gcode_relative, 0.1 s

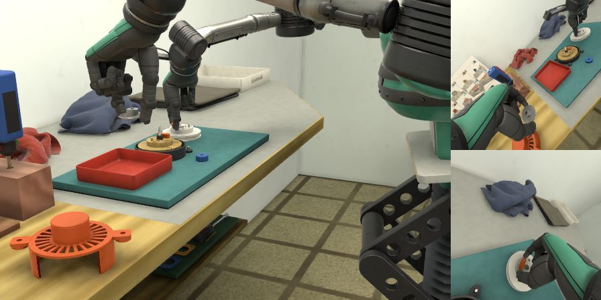R 579 -119 55, 2 -2 -100, 49 -87 3, 17, tips 15 24 125, 15 69 126, 6 43 72, -10 40 64, -22 39 58. L 479 325 178, 0 1 -100, -90 43 1, 21, tips 15 -21 124, 15 -71 125, 6 -43 71, -10 -41 63, -21 -40 57. Base. Camera 170 1009 339, 24 -93 -28, -97 -24 -2

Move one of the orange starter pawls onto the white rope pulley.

T1 G91 G1 X0.7 Y1.5 Z7.5 A-0.4 B0.1 C1.0 S20.8
T1 M100 (thumb) -0.1 -2.0 0.0
T1 M100 (index) 0.1 1.6 0.0
T2 G91 G1 X0.0 Y0.0 Z0.0 A0.0 B0.0 C0.0 S6.4
